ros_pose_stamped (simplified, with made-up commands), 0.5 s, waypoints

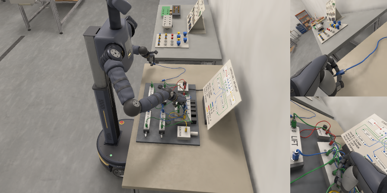R 474 -134 71, 4 6 -100, 71 70 7, 0, tips 17 37 105, 19 55 108, 6 45 63, -10 43 56, -22 42 51. L 215 390 40, 18 -4 -98, -14 -99 1, 2, tips 18 -34 106, 18 -57 108, 6 -45 63, -10 -42 56, -22 -42 51. Base. Camera 508 -1379 1250, -16 73 -66, 98 17 -4
right_pose: {position: {x: 0.4735, y: -0.1337, z: 0.0710}, orientation: {x: 0.384, y: 0.923, z: 0.034, w: 0.009}}
right_gripper: {position: 0.0000}
right_thumb: {thumb_x: 0.0169, thumb_y: 0.0369, thumb_z: 0.1055}
right_index: {index_x: 0.0187, index_y: 0.0554, index_z: 0.1077}
right_middle: {middle_x: 0.0065, middle_y: 0.0455, middle_z: 0.0629}
right_ring: {ring_x: -0.0100, ring_y: 0.0434, ring_z: 0.0556}
right_little: {little_x: -0.0220, little_y: 0.0420, little_z: 0.0507}
left_pose: {position: {x: 0.2145, y: 0.3901, z: 0.0401}, orientation: {x: 0.993, y: -0.070, z: 0.089, w: 0.011}}
left_gripper: {position: 0.0022}
left_thumb: {thumb_x: 0.0182, thumb_y: -0.0337, thumb_z: 0.1062}
left_index: {index_x: 0.0185, index_y: -0.0570, index_z: 0.1076}
left_middle: {middle_x: 0.0065, middle_y: -0.0448, middle_z: 0.0627}
left_ring: {ring_x: -0.0097, ring_y: -0.0422, ring_z: 0.0562}
left_little: {little_x: -0.0218, little_y: -0.0416, little_z: 0.0511}
base: {forward: 0.0000, left: 0.0000, turn_left: 0.000}

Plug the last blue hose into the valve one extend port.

right_pose: {position: {x: 0.4732, y: -0.1334, z: 0.0810}, orientation: {x: 0.384, y: 0.923, z: 0.033, w: 0.010}}
right_gripper: {position: 0.0202}
right_thumb: {thumb_x: 0.0165, thumb_y: 0.0203, thumb_z: 0.1069}
right_index: {index_x: 0.0162, index_y: 0.0762, index_z: 0.1072}
right_middle: {middle_x: 0.0065, middle_y: 0.0430, middle_z: 0.0747}
right_ring: {ring_x: -0.0099, ring_y: 0.0404, ring_z: 0.0628}
right_little: {little_x: -0.0210, little_y: 0.0392, little_z: 0.0583}
left_pose: {position: {x: 0.2849, y: 0.3734, z: 0.0815}, orientation: {x: 0.963, y: -0.182, z: 0.130, w: 0.148}}
left_gripper: {position: 0.0000}
left_thumb: {thumb_x: 0.0190, thumb_y: -0.0412, thumb_z: 0.1025}
left_index: {index_x: 0.0196, index_y: -0.0494, index_z: 0.1038}
left_middle: {middle_x: 0.0065, middle_y: -0.0448, middle_z: 0.0626}
left_ring: {ring_x: -0.0098, ring_y: -0.0419, ring_z: 0.0562}
left_little: {little_x: -0.0212, little_y: -0.0408, little_z: 0.0519}
base: {forward: 0.0000, left: 0.0001, turn_left: 0.000}
